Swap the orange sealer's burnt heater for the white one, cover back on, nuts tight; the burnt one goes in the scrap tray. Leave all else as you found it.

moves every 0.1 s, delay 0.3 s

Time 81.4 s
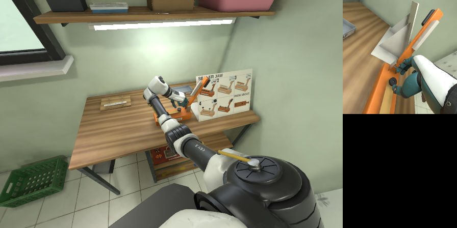C547 R516638395515599502598485516037t515521624i523572625m507573625r490541566l479539560e510609315 E466545

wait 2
R500503499500513500500t500502500i500499500m500499500
R500508500500525500500t500509499i500496499m500496499r500500498l500500499
R500511500500525500500t500505500i500498500m500498500r500500499
R500514498500514500500t501512498i500494499m500494499r500500497l500500498
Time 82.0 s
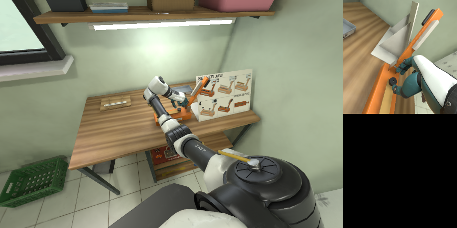C547 R516638394515599502598485516037t515521624i523572625m507573625r490541566l479539560e510609315 E466545

R500511498500506500500t500496501i500501501m500501501r500500501l500500501
R500504498
R501499498t499493501
Rt500497500
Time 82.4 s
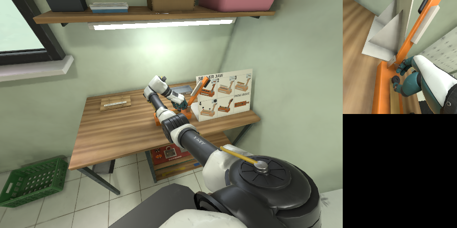C547 R516643394515599498598485488026t515528624i523569625m507569625r490541565l479539559e507599321 E466545

Rt500502500i500498500m500498500
Rt500506500i500494500m500495500
R499498499500499500500i500494500m500495500
R500498498500498500500t500505500i500495500m500495500
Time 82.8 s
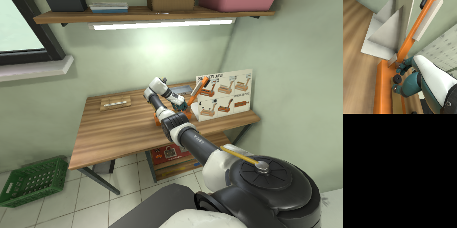C547 R516644394515599497598485486033t515522625i523570626m507571625r490541566l479539560e506598322 E466545

R500498498t500503499i500498499m500499499l500500499
R500498498500498500500t501511497i499495498m500496498r500500498l500500498
R500497499500498500500t502519494i499491497m499493497r500500497l500500497
R500497498501495500500t502520494i499490497m499492497l501500497
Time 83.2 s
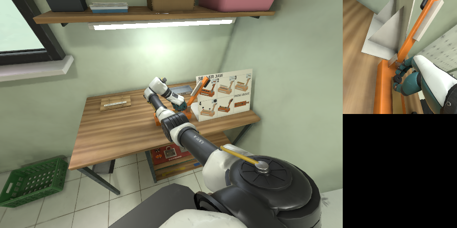C547 R516644395515599498598485488023t515527625i524565626m507566626r490541566l479539560e506598321 E466545

R500497498501491500500t502520494i499489497m499491497r500500497
R500497498500481500500r500500497l501501498
R501497498500471500500i498489497l500500498
R501497497501464500500r499500497l500500498
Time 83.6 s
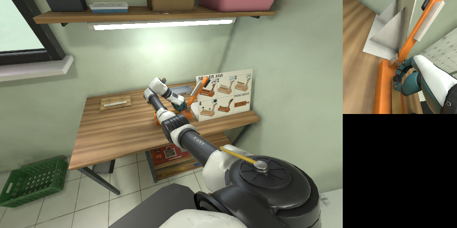C547 R516645394515599498599485491019t515529624i524564625m506564624r490541564l479539557e507601320 E466545

R501498497501459500500
R501498498500452500500t500518494i498491497m501494497r500501497l500501498
R501498498500446500500t499517495m501494498r500501497l500501498
R502498498501441500500t499516495i499492497m500495498l500501498
